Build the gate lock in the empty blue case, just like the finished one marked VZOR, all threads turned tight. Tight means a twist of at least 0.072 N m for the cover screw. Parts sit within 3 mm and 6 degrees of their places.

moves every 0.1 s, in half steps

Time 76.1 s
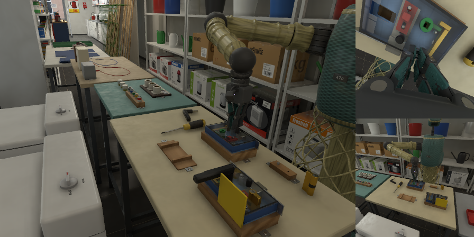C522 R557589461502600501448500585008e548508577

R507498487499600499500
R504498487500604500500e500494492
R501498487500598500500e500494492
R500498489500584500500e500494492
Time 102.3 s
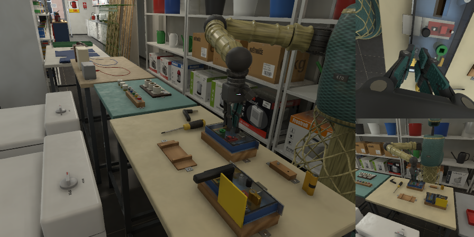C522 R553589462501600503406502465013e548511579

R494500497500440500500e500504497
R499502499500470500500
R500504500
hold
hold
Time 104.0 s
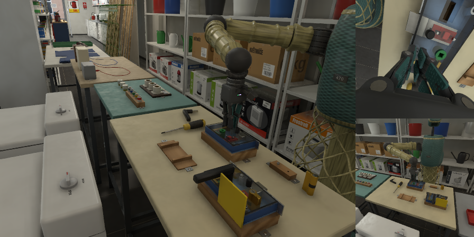C522 R553589462500600503409501459008e548511579

R511502503501588499500e500500503
R513502501501600499500e500496500
R513502499501604499500e500494500
R514502497501604499500e500496497
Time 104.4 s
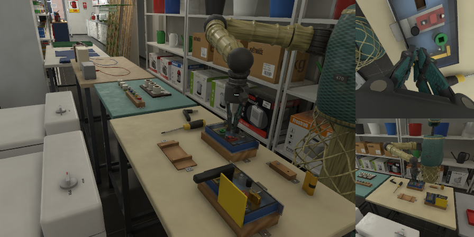C522 R555589462501600502404501526008e548511579

R511502494500604500500e500496497
R511502492500604500500e499500496
R510502490499604499500
R506502489499604499500
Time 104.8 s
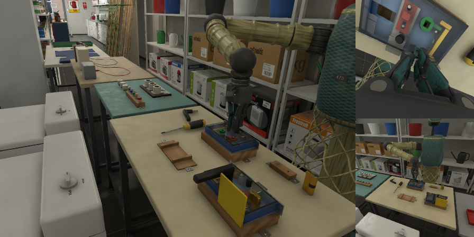C522 R557590461502600501449500586008e548510578

R504502487499604499500
R501502487501604499500e500494489
R500502489499598499500e500498492
R499502490499584499500e500496494
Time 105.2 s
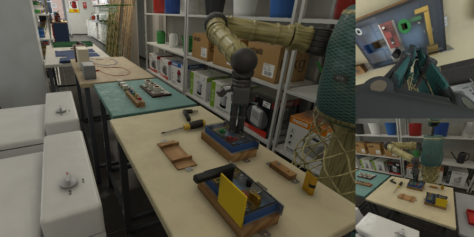C522 R558590458501600500521500598008e548508576

R500500494499560499500e500496494
R501502496500530500500
hold
hold
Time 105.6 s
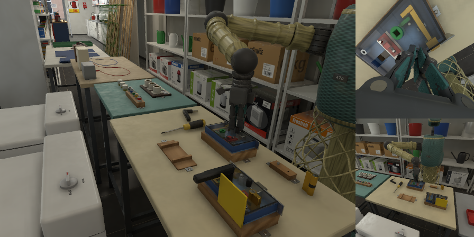C522 R557590457501600499547500588008e548507575

R503500500
R503498500499500499510
R503496500499500499507
hold
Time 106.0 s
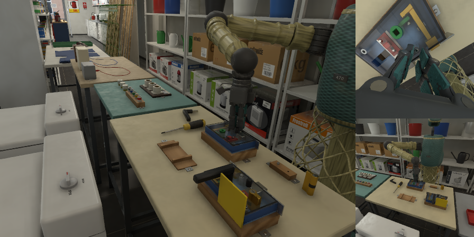C522 R558589457501600499548501588015e548507575

hold
hold
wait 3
R500500503500472500500
R501500507501440501500
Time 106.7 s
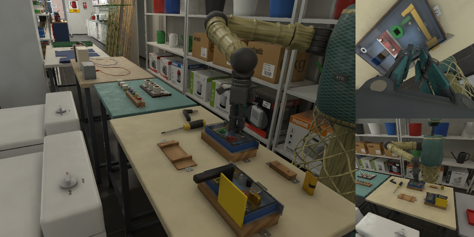C522 R558589457502600499540501591015e548507576

R504500510501418501500e500508506
R503498511500404500500e500512508
R499500513501398499500e500510511
R496500513500398500500e500510508
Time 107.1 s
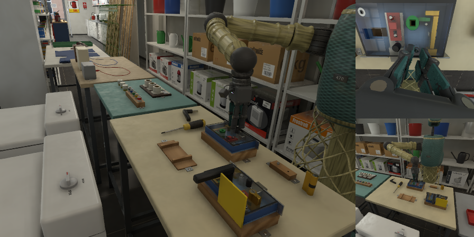C522 R558589460502600500484500599015e548509578

R496502510500398500500e500510508
R493500510500396500500e500508506
R490500507500396500500e500508506
R489498506500398500500e500506503
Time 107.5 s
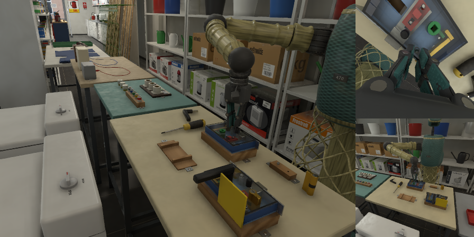C522 R556589462502600502414501552015e548510579

R489500503500398500500e500504500
R487500501500396500500e500502500
R489500500500398500500e499508499
R489500497501412501500e499506499
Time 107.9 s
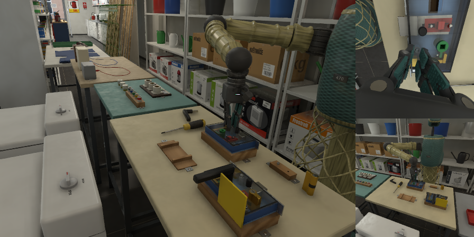C522 R554589462501600503402502478015e548512580

R492500497500430500500e500502497
R497502497500458500500e500502497
R499502499
R501504499
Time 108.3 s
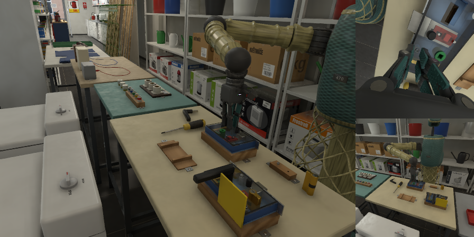C522 R552589462500600503415502447015e548512579

hold
hold
R501502499500500500486
hold
hold
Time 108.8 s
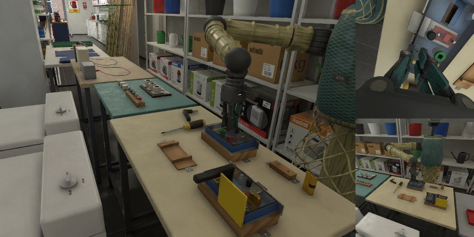C522 R552589462500600502415501447008e548512579

hold
R503502500500516500500
R506502503500544500500
R508502503500570500500
